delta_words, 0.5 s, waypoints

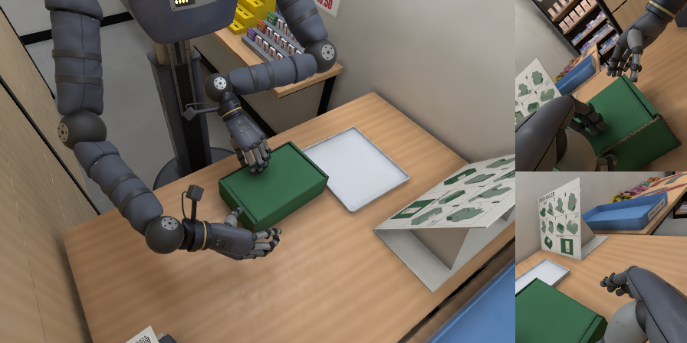R 23 652 350, 46 56 69, 83 0 -56, 92, tips 16 -5 124, 22 102 126, 4 102 125, -13 103 121, -28 102 104. L 1 654 518, 18 95 -26, -56 32 76, 35, tips 15 -22 124, 21 -71 125, 4 -73 125, -13 -74 122, -27 -76 109. Base. Camera 734, 3 79 61, 100 -4 0

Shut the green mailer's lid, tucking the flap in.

R down 1 tipaway 0 close 1t500501500i500500500m500500500r500500500l500500500 L right 1 down 1 near 3 tipaway 0 open 8t500503500i500494501m499497500r500498500l500498500 B500500500
